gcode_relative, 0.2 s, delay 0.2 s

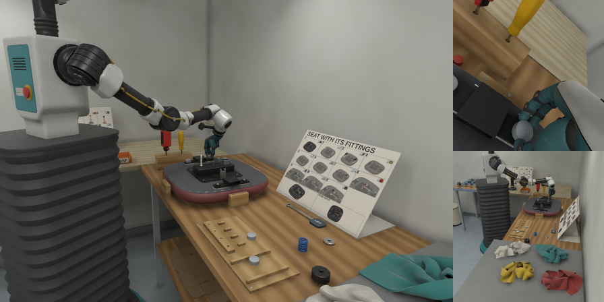R 632 -179 73, 0 0 -100, 49 87 0, 21, tips 16 31 123, 24 67 125, 6 66 124, -10 43 56, -22 41 51. Base. Camera -503 -1015 473, 81 53 -26, 55 -83 2

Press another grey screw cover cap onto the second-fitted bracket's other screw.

G91 G1 X0.1 Y0.1 Z-2.2 A0.0 B0.0 C0.0 S6.0
